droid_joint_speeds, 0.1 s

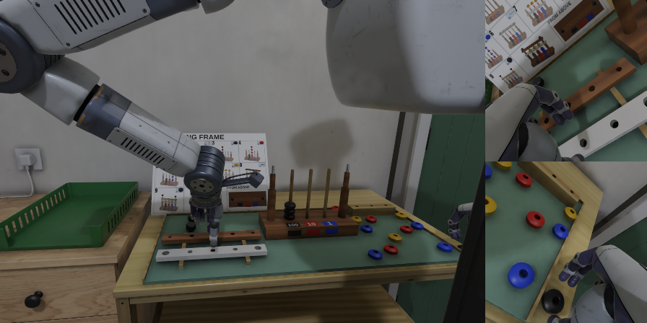R joints -2 79 -65 110 -27 -32 108, 299 -398 39, 0 0 -100, 100 1 0, 45, tips 15 17 124, 24 77 125, 7 77 125, -10 40 66, -22 39 60. L joints 31 71 -95 123 -13 -53 100, 328 287 77, 0 0 -100, -100 0 0, 46, tips 15 -16 124, 24 -77 125, 7 -77 125, -10 -40 66, -22 -39 60. Torso joints 877. Base. Camera -254 295 411, 96 -13 -25, -13 -99 2

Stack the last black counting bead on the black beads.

[-0.03, -0.15, 0.02, -0.17, -0.09, 0.04, 0.02, 0.62, 0.000, 0.000, 0.000, 0.000, -0.012, -0.001, 0.000, -0.012, 0.000, 0.000, 0.000, 0.000, 0.000, 0.000, 0.000, 0.00, 0.00, 0.00, 0.00, -0.01, 0.01, 0.01, 0.52, 0.000, 0.000, 0.000, 0.000, 0.000, 0.000, 0.000, 0.000, 0.000, 0.000, 0.000, 0.000, 0.000, 0.000, 0.000, 0.001, 0.000, 0.000, 0.00]
